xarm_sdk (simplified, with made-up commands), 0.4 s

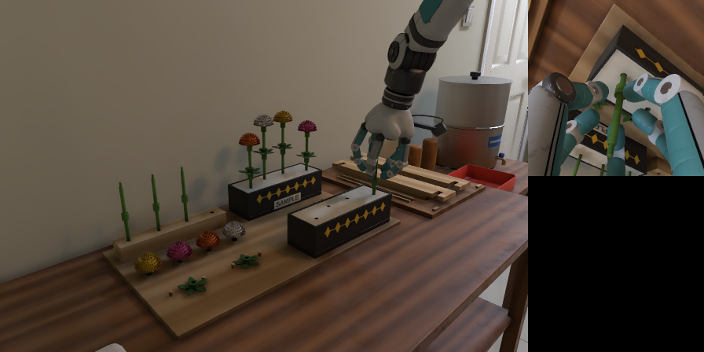R 512 -383 140, 22 -8 -97, 60 80 7, 33, tips 0 -25 147, 23 -7 146, 14 20 146, -14 20 147, -23 -7 146. Base. Camera 278 477 441, 49 -80 -34, -86 -51 -2
arm.set_servo_cartesian([511.6, -382.9, 140.5, 175.8, 13.1, 142.1])
arm.set_gripper_position(179)
arm.move_thumb(0.0, -24.9, 146.8)
arm.move_index(23.4, -7.5, 146.4)
arm.move_middle(14.4, 19.8, 146.3)
arm.move_ring(-14.5, 20.1, 146.5)
arm.move_little(-23.2, -7.4, 146.4)
base.move(0.0, 0.0, 0.0)

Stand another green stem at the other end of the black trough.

arm.set_servo_cartesian([525.3, -371.5, 213.4, 175.6, 13.6, 141.9])
arm.move_thumb(0.0, -25.1, 146.2)
arm.move_index(23.4, -7.4, 146.4)
arm.move_middle(13.9, 19.7, 146.2)
arm.move_ring(-14.5, 20.2, 146.5)
arm.move_little(-23.1, -7.3, 147.1)
base.move(-0.1, -0.1, 0.0)
